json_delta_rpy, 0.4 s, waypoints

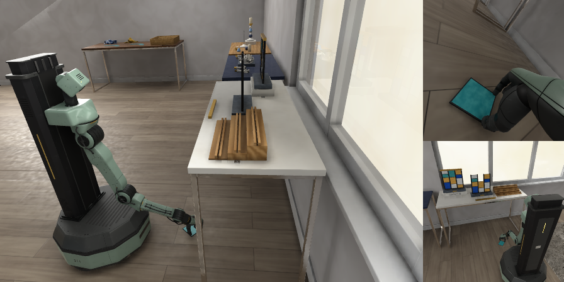R 576 141 23, 0 0 -100, 57 82 0, 40, tips 20 16 149, 20 97 150, 8 53 79, -14 51 70. Base. Camera 1056 -1090 1381, -23 86 -46, 97 23 -5

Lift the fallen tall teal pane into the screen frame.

{"arm": {"position": {"x": -1.9, "y": 0.4, "z": 9.2}, "rotation": {"roll": -2.2, "pitch": -2.4, "yaw": 0.0}, "grip": 0.22, "thumb": {"thumb_x": 1.0, "thumb_y": 13.4, "thumb_z": -1.5}, "index": {"index_x": 1.1, "index_y": -14.5, "index_z": -1.5}, "middle": {"middle_x": 0.0, "middle_y": 0.9, "middle_z": -2.4}, "ring": {"ring_x": 0.0, "ring_y": 0.6, "ring_z": -3.0}}, "base": {"forward": -0.1, "left": 0.0, "turn_left": 0.0}}
